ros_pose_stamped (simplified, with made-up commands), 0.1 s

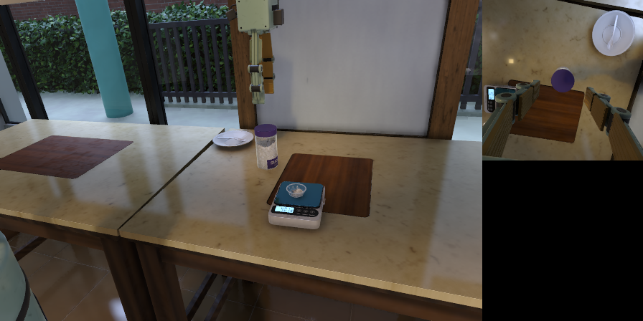R 818 -185 236, 0 0 -100, 100 3 0, 92. Camera -73 -473 476, 83 35 -43, 35 -93 -9
pose: {position: {x: 0.8183, y: -0.1852, z: 0.2359}, orientation: {x: -0.696, y: -0.718, z: 0.000, w: 0.000}}
gripper: {position: 0.0924}

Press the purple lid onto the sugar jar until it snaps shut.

finished: true
